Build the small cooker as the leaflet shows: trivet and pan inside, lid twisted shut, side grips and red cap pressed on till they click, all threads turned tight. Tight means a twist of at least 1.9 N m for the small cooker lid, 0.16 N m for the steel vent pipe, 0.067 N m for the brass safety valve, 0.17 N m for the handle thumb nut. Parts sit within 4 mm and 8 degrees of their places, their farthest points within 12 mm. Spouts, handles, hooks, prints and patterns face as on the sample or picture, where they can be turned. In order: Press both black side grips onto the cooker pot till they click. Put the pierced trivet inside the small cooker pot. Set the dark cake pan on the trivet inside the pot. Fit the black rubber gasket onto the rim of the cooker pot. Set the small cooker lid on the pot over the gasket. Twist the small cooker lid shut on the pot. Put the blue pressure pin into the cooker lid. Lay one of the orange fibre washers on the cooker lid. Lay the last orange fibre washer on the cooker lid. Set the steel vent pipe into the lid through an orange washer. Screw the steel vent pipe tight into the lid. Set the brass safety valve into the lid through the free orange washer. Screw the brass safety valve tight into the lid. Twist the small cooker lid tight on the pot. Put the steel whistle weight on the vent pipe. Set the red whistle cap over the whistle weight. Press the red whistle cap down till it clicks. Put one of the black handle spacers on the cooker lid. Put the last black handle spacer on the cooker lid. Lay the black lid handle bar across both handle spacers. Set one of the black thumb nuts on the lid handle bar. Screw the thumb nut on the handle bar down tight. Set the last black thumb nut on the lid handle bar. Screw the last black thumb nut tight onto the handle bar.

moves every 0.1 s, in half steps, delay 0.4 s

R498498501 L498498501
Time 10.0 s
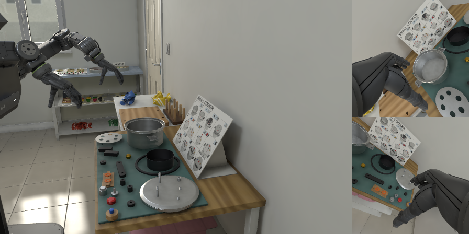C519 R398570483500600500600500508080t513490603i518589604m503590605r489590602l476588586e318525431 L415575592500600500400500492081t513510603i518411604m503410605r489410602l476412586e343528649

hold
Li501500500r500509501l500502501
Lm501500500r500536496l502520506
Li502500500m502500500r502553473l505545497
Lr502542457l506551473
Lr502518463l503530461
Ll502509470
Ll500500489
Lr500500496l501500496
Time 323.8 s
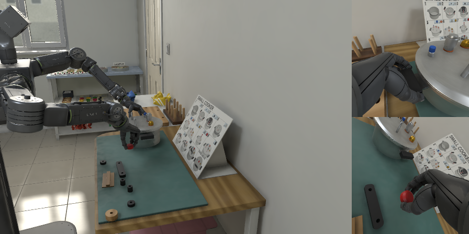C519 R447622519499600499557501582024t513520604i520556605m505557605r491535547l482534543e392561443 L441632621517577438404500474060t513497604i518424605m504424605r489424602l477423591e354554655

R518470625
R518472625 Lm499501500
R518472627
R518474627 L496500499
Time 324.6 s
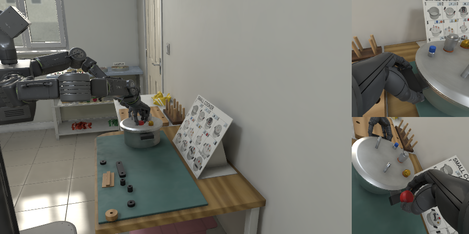C519 R455611564499600499557501582024t513520604i520556605m505557605r491535547l482534543e416551477 L441632621517577438404500473060t513498604i518425606m503424605r489424602l477423591e353554655

R514500598e509512601 Li499503499
R510512570 Lt500494500
R507518541 Lm501501500
hold
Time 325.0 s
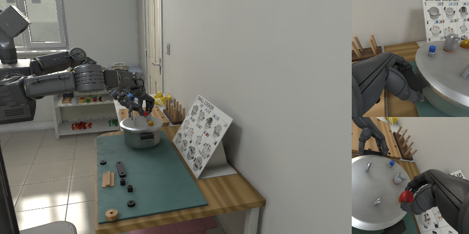C519 R457609583499600499557501582024t513520604i520556605m505557605r491535547l482534543e420549497 L441632621517577438404500474060t513497605i518424606m503424605r489424602l477423591e353554655

hold
Li500503501
hold
Lt499495500m500502500
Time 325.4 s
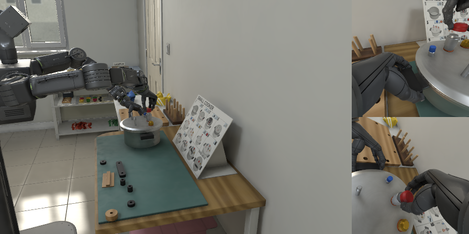C519 R459610595499600500557501582024t513520604i520556605m505557605r491535547l482534543e421551506 L441633621517577438404500474060t513497605i517424605m504424605r489424602l477423591e353554655

hold
hold
Li500503500m499502500
R497500495
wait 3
R498498500 Lt499495500m500502500
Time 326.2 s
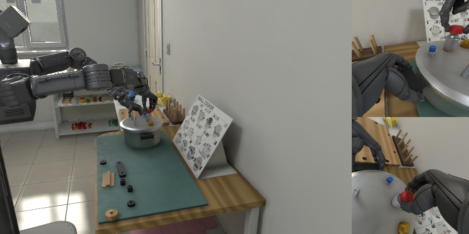C519 R460611595500600500557500582024t513520604i520556605m505557605r491535547l482534543e421551506 L441632621517577438404500474060t513497605i518424605m503424605r489424602l477423591e353554655

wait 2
R498500501499500498500
R496500501t500513497m501495499r500501499l500501499 Lm501502500
R496502501497500497500
R496504501499500498500
R496508499
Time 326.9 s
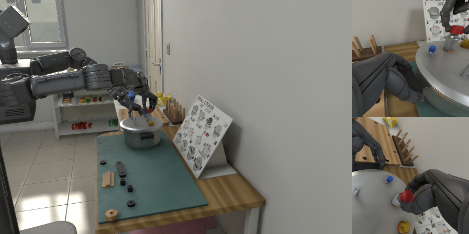C519 R460611594500600500557500582024t513520604i520556605m505557605r491535547l482534543e421551506 L441633621517577438404500474060t513497604i518424605m503424605r489424602l477423591e353554655

R498510500t502512497r500501500
R498510500t501506499i499496499m500497499
Rt500499500i500501500m499500500r500499500
Rm500501500r500499500
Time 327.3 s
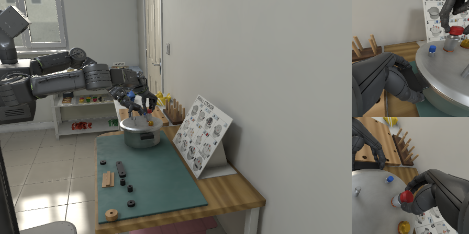C519 R459612595501600499558500582024t512520604i520556605m506558605r491535547l482535543e421551507 L441633621517577438404500473060t513497604i518424605m504424605r489424602l477423591e353554655

Rt500499500i500502500m500502500 Lm499502500
Rt500498500i500502500m500503500
Rt500497500i500503500m500504500
Rt500494500i500508500m500506500r500499503l500499501 Lt498495500
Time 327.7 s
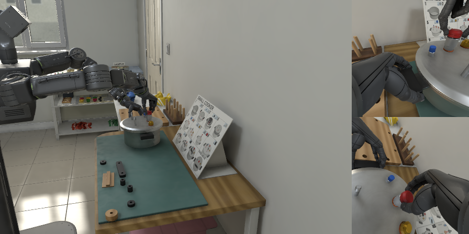C519 R459613595501600499557500582027t512518604i520557605m506558605r492535547l482535543e421552507 L441633621517577438404500473060t513497604i518424605m504424605r489424602l477423591e353554655

Rt501496500l500498504
Rr500499506l500499503
Rl500500504 Lt499495500
Rr500500502l501500503
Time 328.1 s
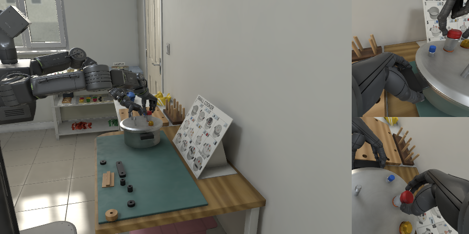C519 R459613595501600499557500582035t512515604i520562606m506563605r492535547l482535543e421552507 L441633621517577438404500474060t513497604i518424605m503424605r489424602l477423591e353554655

Rr500500502l501499503 Lm501502499
Rl501499502
Rr500500502
Rl500500501 Li500503501
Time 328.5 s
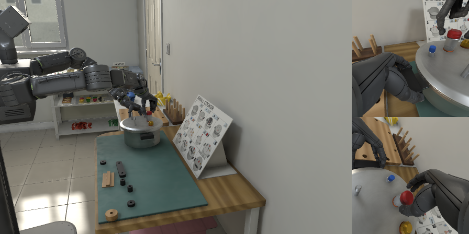C519 R459613595501600499557500582041t513512604i520566605m506566605r492534553l482533548e421552507 L441632621517577438404500473060t512497604i518424605m503424605r489424602l477423591e353554655

Lm500501500
R497496497
R497488497 Li500503500
R497478495501500502500 Lm500502501
R497472495
R497474495501500502500
